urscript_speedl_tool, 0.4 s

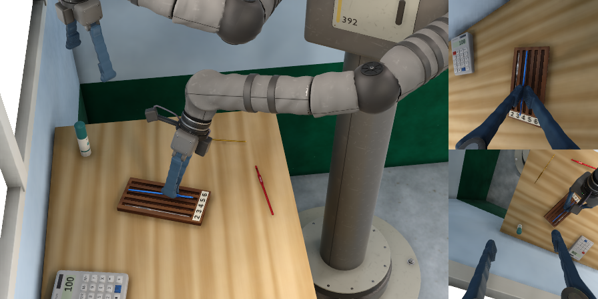R -302 961 1179, 0 100 0, 63 0 -78, 124. L -142 1200 1016, -34 89 -29, 28 40 88, 0. Camera 1244, -2 73 69, 100 2 0

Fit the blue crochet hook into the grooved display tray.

speedl(in_tool([0.000, 0.000, 0.000, 0.00, 0.00, 0.00]), a=5) # right
rq_move(0) # right
speedl(in_tool([0.001, 0.001, 0.001, 0.00, 0.00, 0.00]), a=5) # left
rq_move(254) # left
